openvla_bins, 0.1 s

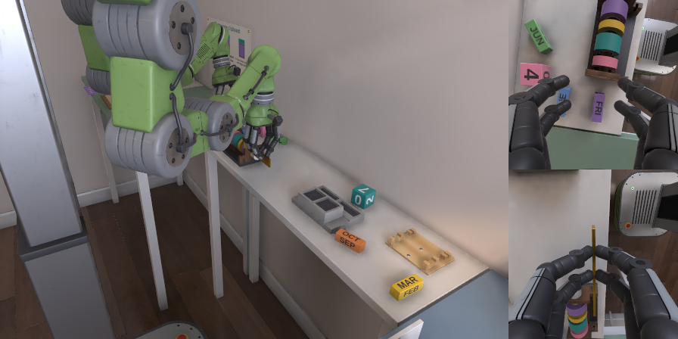R 21 -50 1070, -1 88 48, -86 24 -45, 0, tips 18 -6 147, 18 8 147, -18 8 146, -18 -7 146. L -78 -211 1317, 21 95 22, -78 30 -55, 60, tips 18 38 146, 18 -38 147, -18 -38 147, -18 38 147. Base. Camera 586, 1 -87 -49

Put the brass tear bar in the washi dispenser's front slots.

118 120 141 128 128 128 0 128 128 128 128 128 128 128 128 128 128 128 128 128 128 128 128 128 128 123 128 128 128 128 128 128 128 128 128 128 128 128 128 128 128
